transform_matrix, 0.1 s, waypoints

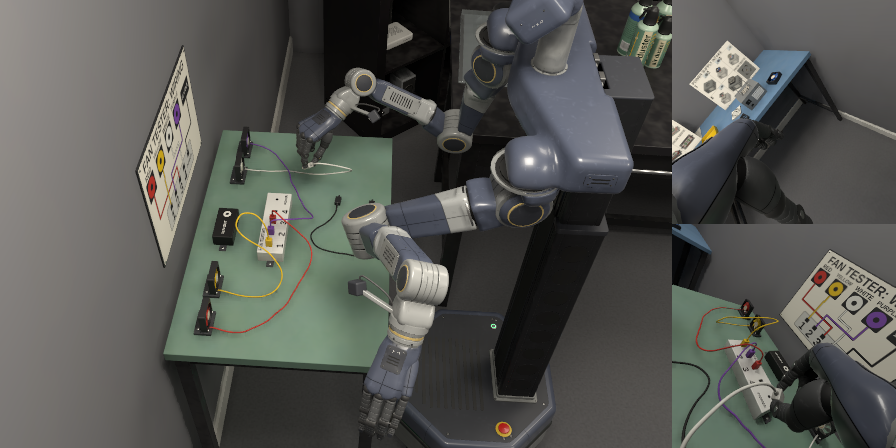R 516 -143 143, 23 25 -94, 71 62 34, 5, tips 15 32 124, 16 59 126, 7 45 65, -10 42 58, -22 41 52. L 327 556 256, 0 0 -100, -37 -93 1, 96, tips 15 12 123, 21 -106 124, 4 -106 125, -13 -107 122, -28 -104 102. Base. Camera 367 1136 1358, 4 -66 -75, -100 -7 0
right matrix: -0.667 0.708 0.232 0.516 0.744 0.620 0.247 -0.143 0.031 0.337 -0.941 0.143; gripper: 0.005; thumb: 0.015 0.032 0.124; index: 0.016 0.059 0.126; middle: 0.007 0.045 0.065; ring: -0.010 0.042 0.058; little: -0.022 0.041 0.052
left matrix: 0.930 -0.368 -0.003 0.327 -0.368 -0.930 -0.005 0.556 -0.001 0.006 -1.000 0.256; gripper: 0.096; thumb: 0.015 0.012 0.123; index: 0.021 -0.106 0.124; middle: 0.004 -0.106 0.125; ring: -0.013 -0.107 0.122; little: -0.028 -0.104 0.102
base: 0.000 0.000 0.000

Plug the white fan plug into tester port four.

right matrix: -0.585 0.792 0.176 0.530 0.796 0.517 0.316 -0.132 0.159 0.325 -0.932 0.151; gripper: 0.000; thumb: 0.015 0.039 0.123; index: 0.017 0.051 0.124; middle: 0.006 0.045 0.065; ring: -0.010 0.041 0.058; little: -0.021 0.041 0.052
left matrix: 0.929 -0.370 -0.004 0.326 -0.370 -0.929 -0.003 0.557 -0.002 0.004 -1.000 0.256
base: 0.001 0.000 -0.001
